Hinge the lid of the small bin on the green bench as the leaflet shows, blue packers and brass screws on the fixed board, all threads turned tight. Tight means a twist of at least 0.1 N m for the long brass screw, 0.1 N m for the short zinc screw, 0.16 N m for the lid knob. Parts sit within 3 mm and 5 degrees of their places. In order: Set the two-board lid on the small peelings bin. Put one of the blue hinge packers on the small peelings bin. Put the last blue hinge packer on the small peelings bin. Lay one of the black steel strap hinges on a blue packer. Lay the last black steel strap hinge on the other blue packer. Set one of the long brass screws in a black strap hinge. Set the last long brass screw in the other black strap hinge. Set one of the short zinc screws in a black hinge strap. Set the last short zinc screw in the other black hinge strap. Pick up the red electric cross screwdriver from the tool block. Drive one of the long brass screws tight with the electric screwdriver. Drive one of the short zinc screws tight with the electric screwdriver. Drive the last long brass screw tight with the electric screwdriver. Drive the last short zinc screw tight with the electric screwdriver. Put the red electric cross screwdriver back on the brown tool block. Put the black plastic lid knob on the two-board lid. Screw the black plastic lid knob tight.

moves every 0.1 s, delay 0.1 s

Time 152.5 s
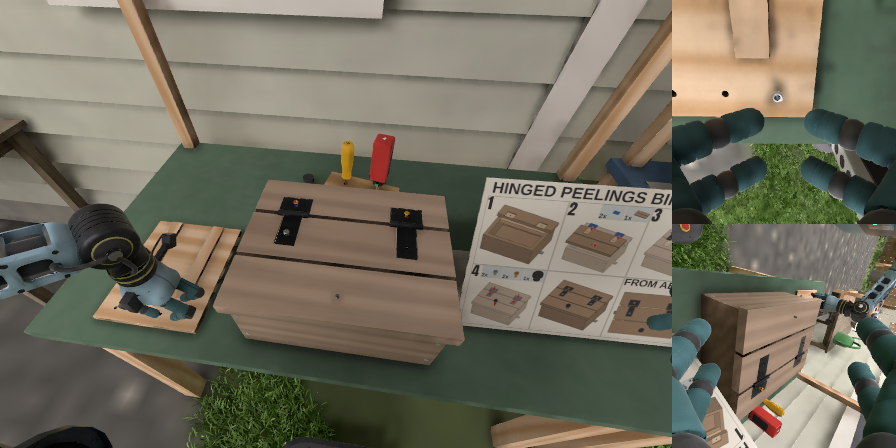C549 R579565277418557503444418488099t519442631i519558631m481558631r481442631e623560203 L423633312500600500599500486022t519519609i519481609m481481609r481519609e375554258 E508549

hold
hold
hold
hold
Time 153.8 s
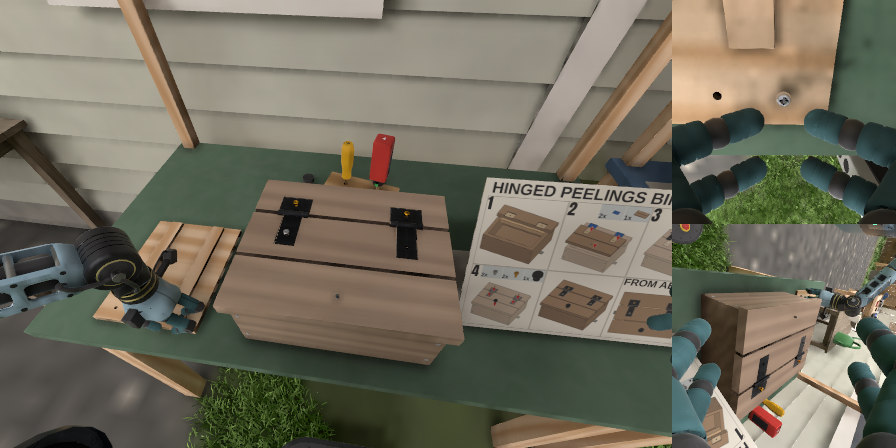C549 R579565277418557503444418488099t519442631i519558631m481558631r481442631e623560203 L422641310500600500599499486022t519519609i519481609m481481609r481519609e375555257 E508549

L501514499
hold
L500503499
Lt500495500i500505500m500505500r500495500
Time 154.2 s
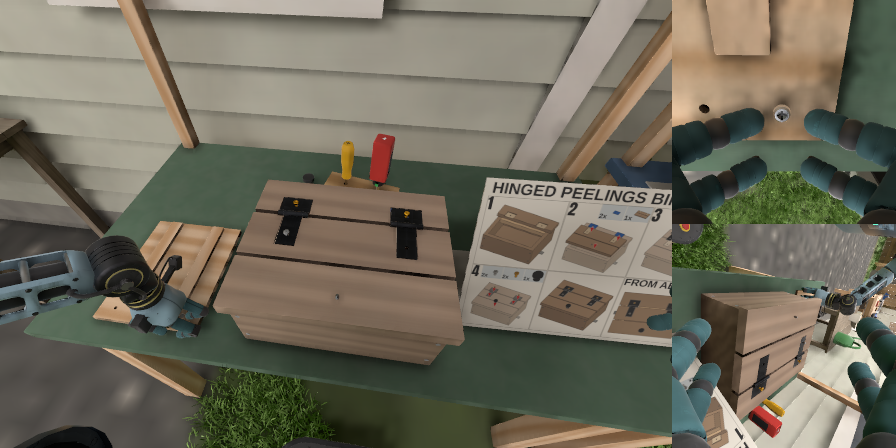C549 R579565277418557503444418488099t519442631i519558631m481558631r481442631e623560203 L422645310501600500599499486022t519519609i519481609m481481609r481519609e375555260 E508549

hold
Lt500495500i500505500m500505500r500495500
Lt500495500i500505500m500505500r500495500
Lt500495500i500505500m500505500r500495500
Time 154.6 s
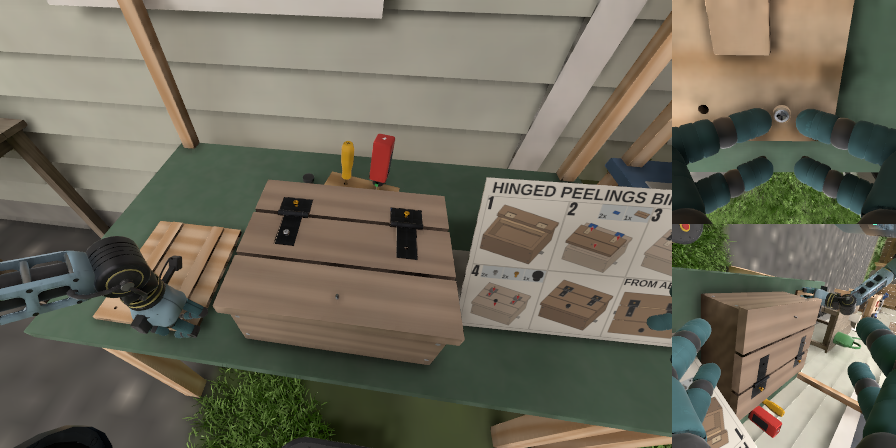C549 R579565277418557503444418488099t519442631i519558631m481558631r481442631e623560203 L422645310501600500599499486012t519514609i519486609m481486609r481514609e375555260 E508549

Lt500495500i500505500m500505500r500495500
Lt500495500i500505500m500505500r500495500
Lt500495500i500505500m500505500r500495500
Lt500495500i500501500m500505500r500495500
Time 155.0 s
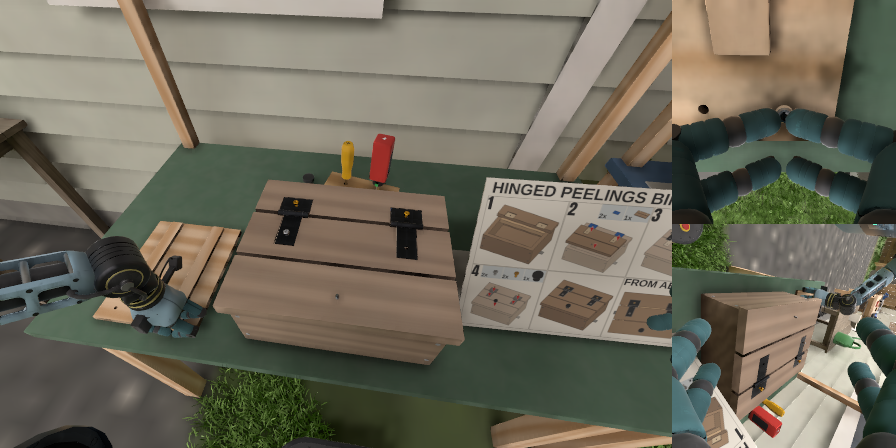C549 R579565277418557503444418488099t519442631i519558631m481558631r481442631e623560203 L422645310501600500599499486001t519508609i519491609m481492609r481508609e375555260 E508549

Lt500499499i500502499m500501499r500499499
Li500503497m500501498r500499498
hold
Lt500498499i500505498m500503499r500497499
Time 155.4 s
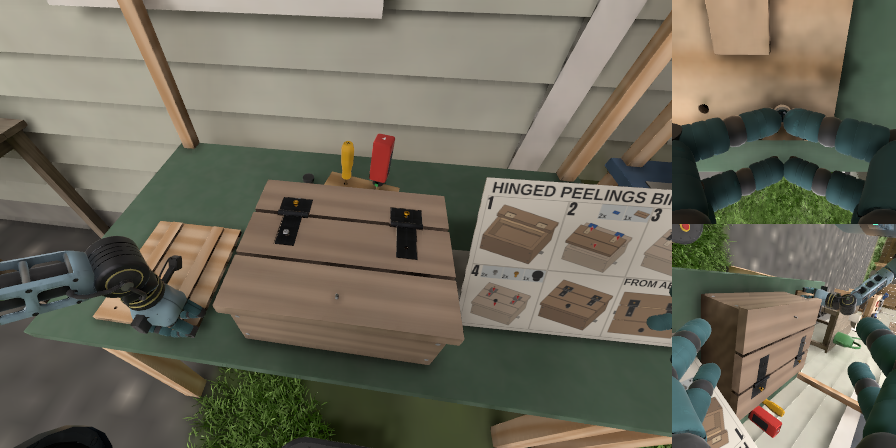C549 R579565277418557503444418488099t519442631i519558631m481558631r481442631e623560203 L422645310501600500599499486001t519508609i519491609m481493609r481507609e375555260 E508549

Lt500497499
hold
hold
L499494500i500504498m500501499r500498499
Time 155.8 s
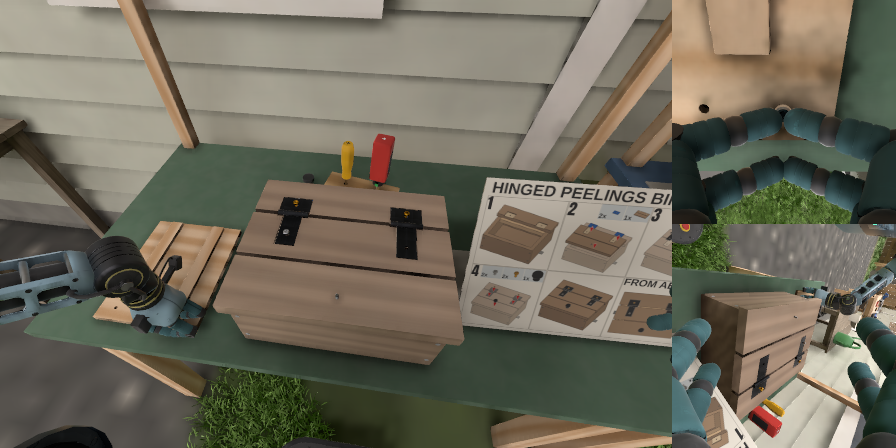C549 R579565277418557503444418488099t519442631i519558631m481558631r481442631e623560203 L422645310501600500599499486000t519508610i519491610m481494609r481506609e375555260 E508549

L500486500
L503471504r500499499
L507458508
L512445514t500498499
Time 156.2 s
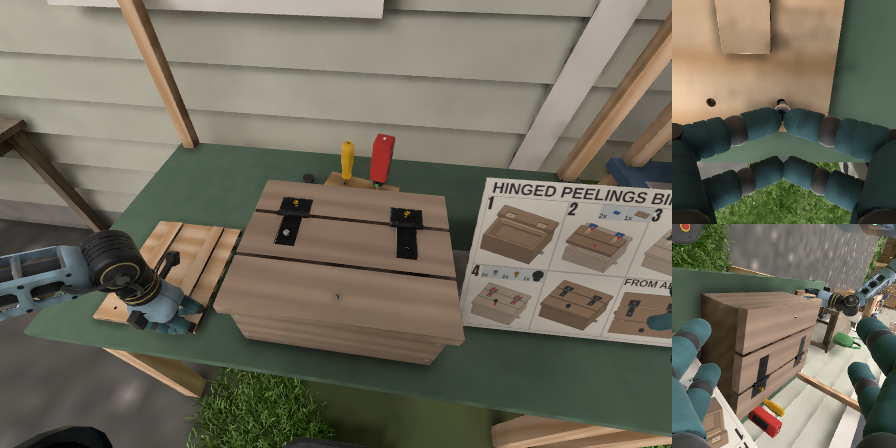C549 R579565277418557503444418488099t519442631i519558631m481558631r481442631e623560203 L422640310501600500599499486000t519507610i519491610m481493609r481507609e375555258 E508549

L516437518
L519432521
L521430523
L521430523
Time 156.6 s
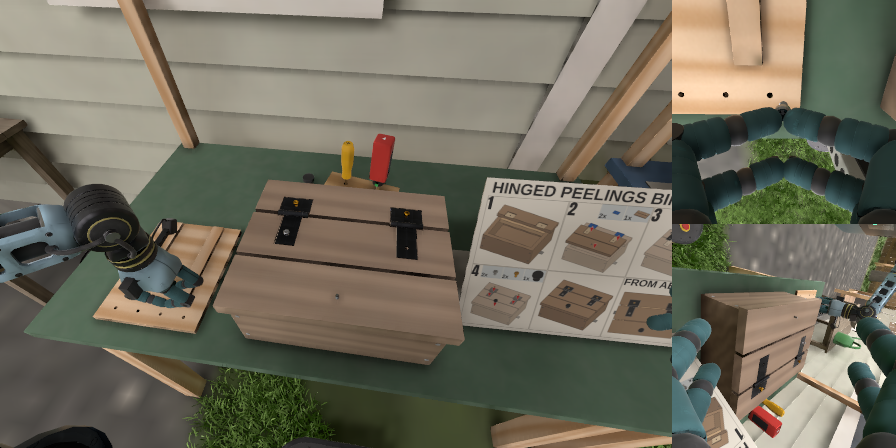C549 R579565277418557503444418488099t519442631i519558631m481558631r481442631e623560203 L427622316501600500599499486000t519507610i519491610m481493609r481507609e375553260 E508549

L523430523
L529434521
L539441519e521484546
L552457514
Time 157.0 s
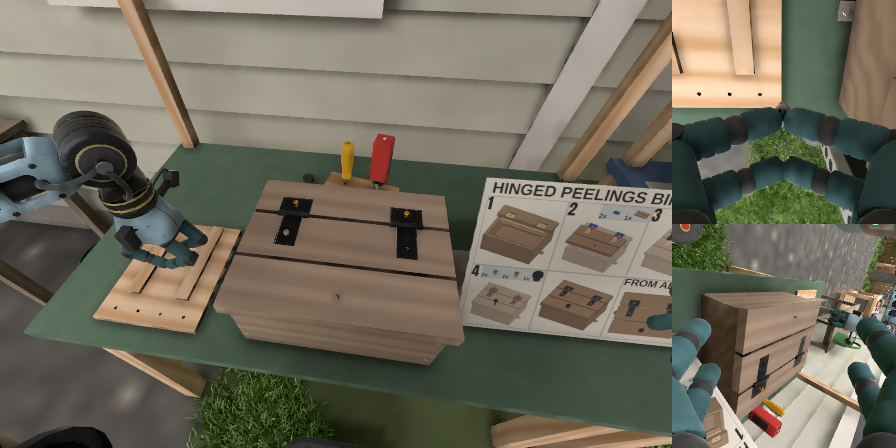C549 R579565277418557503443418488099t519442631i519558631m481558631r481442631e623560203 L434602323501600500599499486000t519507610i519491610m481493609r481507609e378551268 E508549

L564473508
L572487502
L575496499
L577500498e548490551
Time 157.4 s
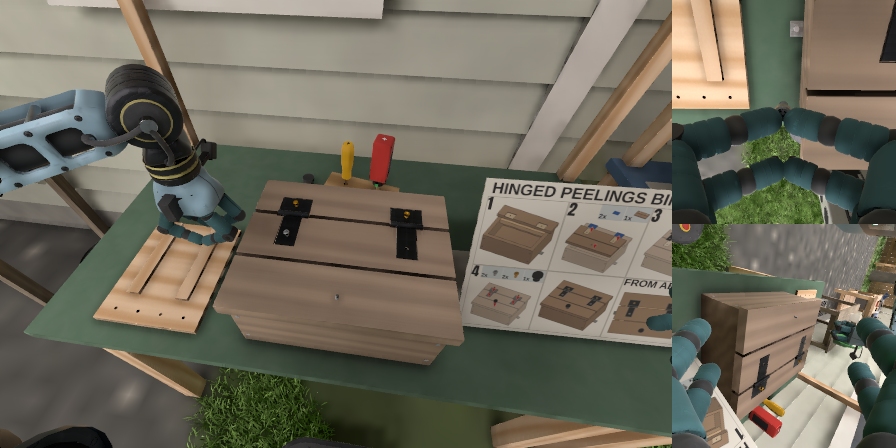C549 R579565277418557503443418488099t519442631i519558631m481558631r481442631e623560203 L453593326500600500599500486000t519507610i519491610m481493609r481507609e386547284 E508549

L577502497
L577503497
L577503497
L577503497
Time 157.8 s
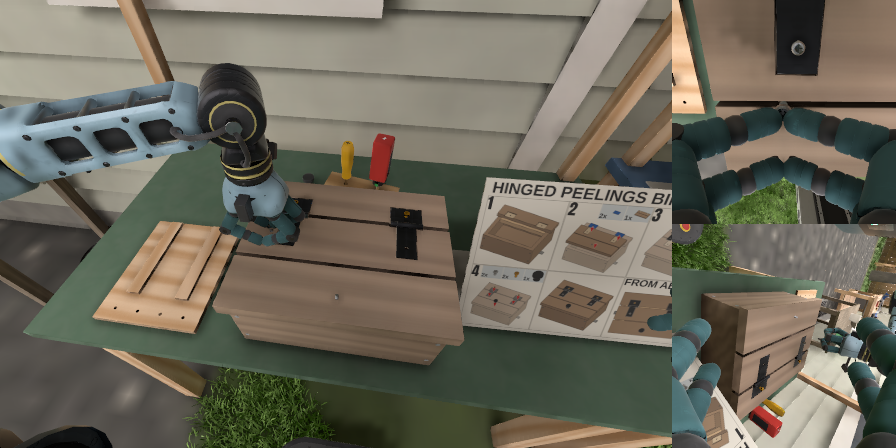C549 R579565277418557503443418488099t519442631i519558631m481558631r481442631e622560203 L476593325500600499599500486000t519507610i519491610m481493609r481507609e401544299 E508549

L578503497
L578503497
L578503497
L577504497e572496512
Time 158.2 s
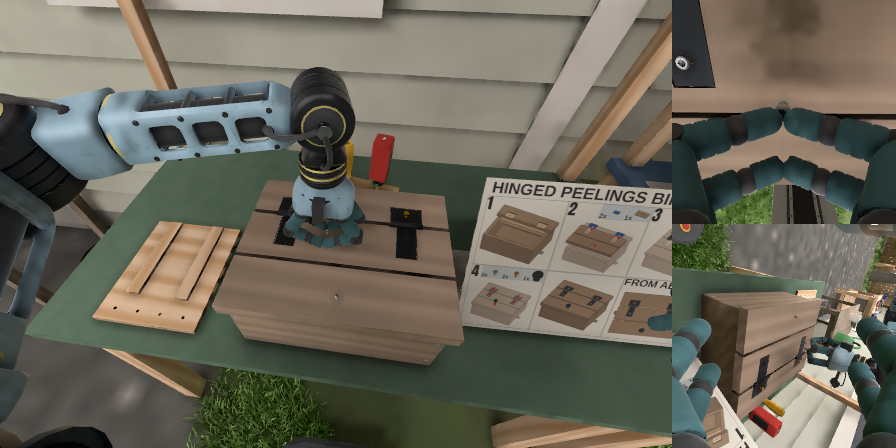C549 R579565277418557503443418488099t519442631i519558631m481558631r481442631e622560203 L499594325499600499599500486000t519507610i519491610m481493609r481507609e421543309 E508549

L576504497e572497506
L571506497
L563509497
L545515498
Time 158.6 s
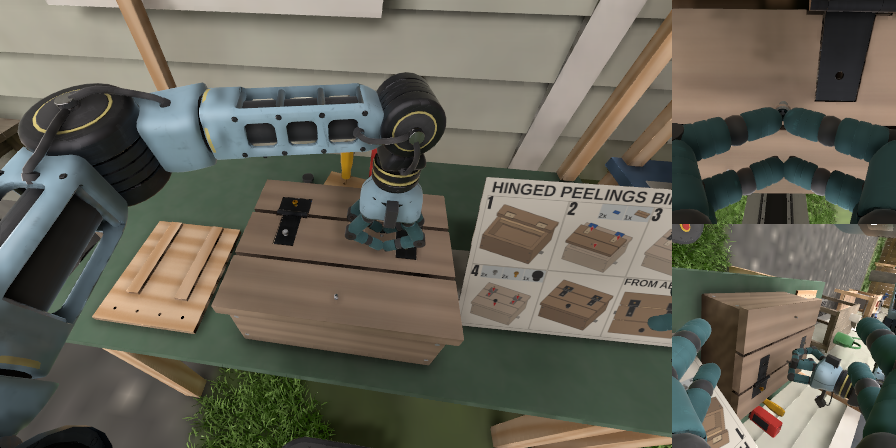C549 R579565277418557503443418488099t519442631i519558631m481558631r481442631e622560203 L521596324499600499599500486000t519507610i519491610m481493609r481507609e443542312 E508549

L527520498
L512518499
hold
hold
